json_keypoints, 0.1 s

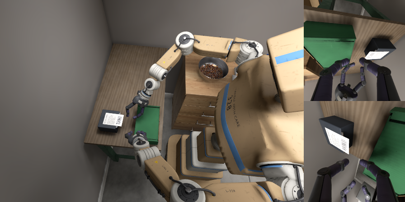R 557 -77 973, 46 50 -74, -84 -3 -54, 26, tips 0 -22 146, 0 21 146. L 519 28 991, 25 -56 -79, 96 23 14, 24, tips 0 21 146, 0 -20 146. Base. Camera 430 305 1856, 2 -49 -87, -100 -9 3
{"right": {"points": [501.8, -137.3, 1061.3, 575.9, -76.6, 985.4, 537.2, -77.9, 960.6], "thumb": [0.0, -21.5, 146.1], "index": [0.0, 21.0, 146.3]}, "left": {"points": [489.7, 95.7, 1086.1, 540.8, 33.4, 994.5, 498.2, 23.3, 988.2], "thumb": [0.0, 20.5, 146.4], "index": [0.0, -20.3, 146.4]}, "base": [0.0, 0.0, 0.000]}

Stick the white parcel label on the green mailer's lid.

{"right": {"points": [509.7, -141.8, 1049.6, 590.3, -81.7, 980.1, 553.6, -82.4, 952.2], "thumb": [0.0, -21.5, 145.3], "index": [0.0, 21.4, 146.4]}, "left": {"points": [483.5, 92.8, 1090.1, 536.3, 30.4, 999.5, 493.6, 25.1, 989.1], "index": [0.0, -20.5, 146.6]}, "base": [-0.2, 0.0, 0.000]}
